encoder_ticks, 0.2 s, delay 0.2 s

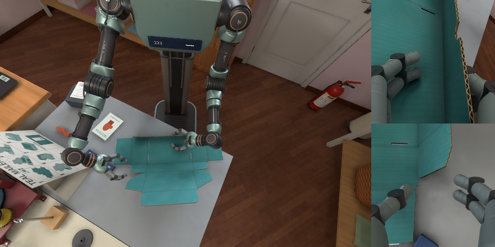R joints 41 15 36 55 -88 -26, 599 -223 45, 3 71 -71, 99 9 13, 55, tips 0 -36 146, 12 36 147, -12 35 146. L joints 10 -4 77 52 -97 20, 429 21 32, -17 -81 -56, -91 -8 40, 39, tips 0 31 146, 12 -25 146, -12 -24 145. Torso joints 771. Base. Camera 755 36 914, -44 4 -90, -4 100 7
2516,2214,2454,2678,1043,1750,55,0,-36,146,12,36,147,-12,35,146,2160,2007,2926,2635,939,2273,39,0,31,146,12,-25,146,-12,-24,145,771,0,0,2048

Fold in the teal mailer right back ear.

2482,2160,2491,2645,1082,1783,55,0,-37,146,12,36,147,-12,35,146,2160,2007,2910,2631,945,2270,38,0,27,145,12,-25,146,-12,-31,147,771,0,0,2048
